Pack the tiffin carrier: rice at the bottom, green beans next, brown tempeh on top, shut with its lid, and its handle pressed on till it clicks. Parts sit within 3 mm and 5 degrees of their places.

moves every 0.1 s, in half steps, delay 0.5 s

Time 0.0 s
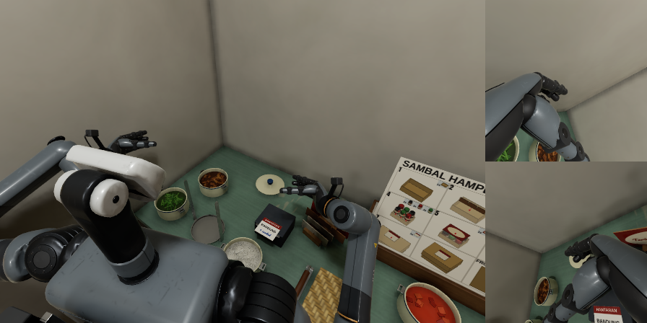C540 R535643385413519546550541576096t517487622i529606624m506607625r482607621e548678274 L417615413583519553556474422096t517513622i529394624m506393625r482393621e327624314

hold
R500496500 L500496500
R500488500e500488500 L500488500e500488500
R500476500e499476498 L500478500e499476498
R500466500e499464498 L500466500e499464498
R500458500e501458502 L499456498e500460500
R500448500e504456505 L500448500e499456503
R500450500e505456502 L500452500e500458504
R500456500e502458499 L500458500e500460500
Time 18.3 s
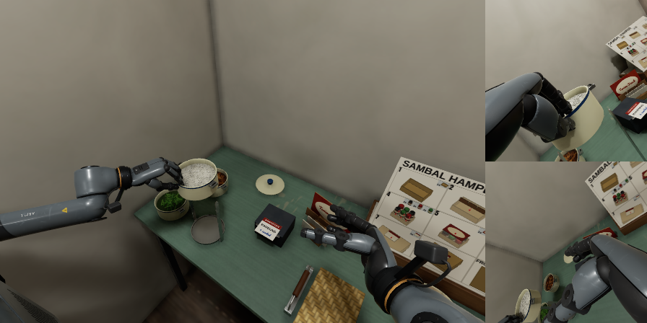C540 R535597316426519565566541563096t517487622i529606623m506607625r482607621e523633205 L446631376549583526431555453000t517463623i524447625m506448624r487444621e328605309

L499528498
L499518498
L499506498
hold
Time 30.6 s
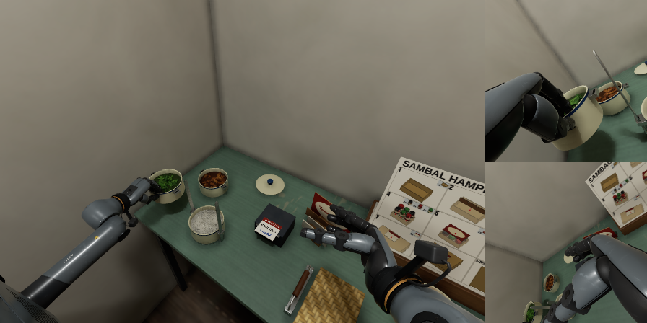C540 R535597316426519565566541563096t517487622i529606623m506607625r482607621e523632205 L415663398524584549472554421000t517461622i524445624m506449624r487444621e360641275

L559424464
L572444454503498501500
L580470447
L583492443502498499500e551514486
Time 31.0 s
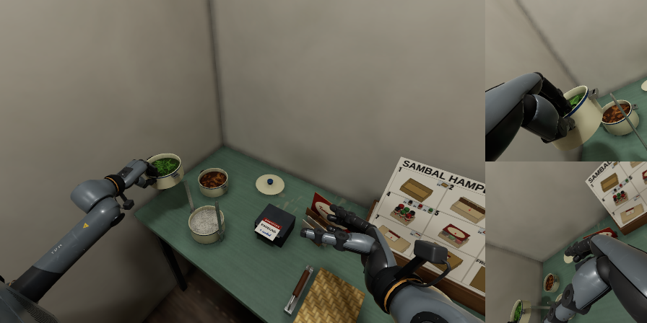C540 R535597316426519565566541563096t517487622i529606623m506607625r482607621e523632205 L421638394524584549473554420000t517461622i524445624m506449624r487444621e359641280

L575506446e523506493
L565514453e507502497
L551516460502500499500e510502492
L539514467e505500496
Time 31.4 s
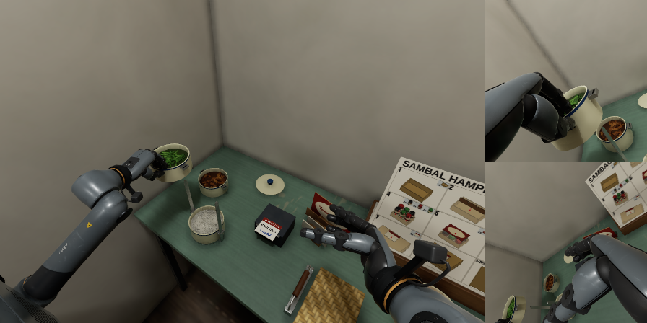C540 R535597316426519565566541563096t517487622i529606623m506607625r482607621e523633205 L436626385522584550475555420000t517461622i524445624m506450624r487444621e369644284

L528508474t502473487i498520490
L520504481502500499500
hold
L501498497
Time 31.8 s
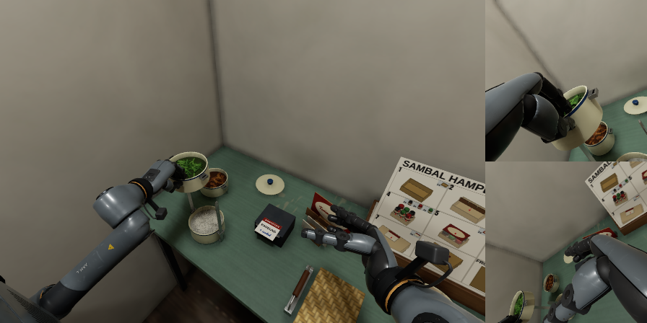C540 R535597316426519565566541563096t517487622i529606623m506607625r482607621e523632205 L451629374522583551476555420000t518461622i524445624m506449624r487444621e373646282

hold
hold
L500510500503502501500
L502524499503506501500
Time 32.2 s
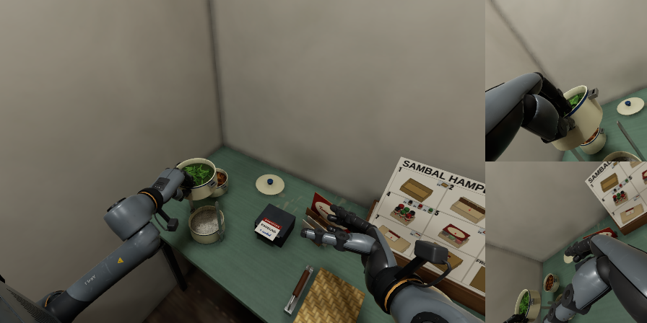C540 R535597315426519565566541563096t517487622i529606623m506607625r482607621e523632205 L456631370522583551476555420000t517461622i524445624m506449624r487444621e375646281

L499538498501506502500
L499546498501504502500e477494492
L500546500t502474488
L500540500502502499500
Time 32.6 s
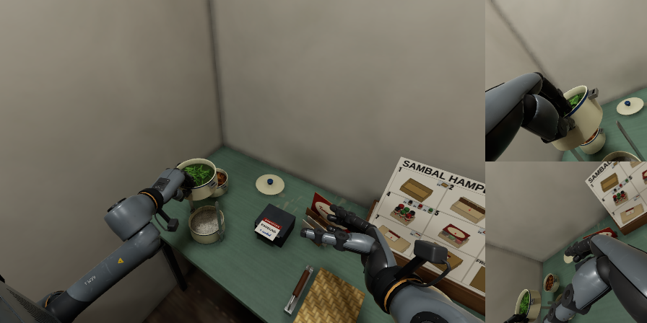C540 R535597316426519565566541563096t517487622i529606623m506607625r482607621e523632205 L456632371522583551476555420000t517461622i524445624m506450624r487444621e374646281

L499530498
L499516498
L499506498
hold
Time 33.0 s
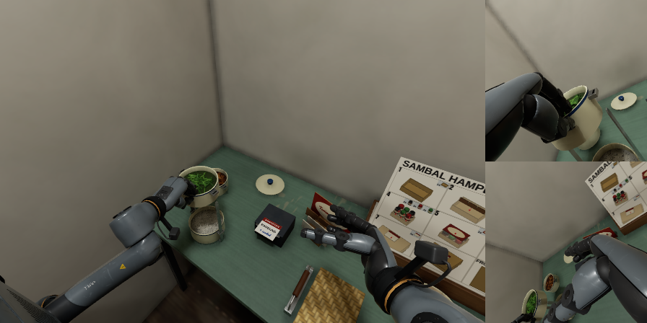C540 R535597316426519565566541563096t517487622i529606623m506607625r482607621e523632205 L456642371523584550472554421000t517461622i524445624m506449624r487444621e370645279

hold
hold
L499498498
L499500498
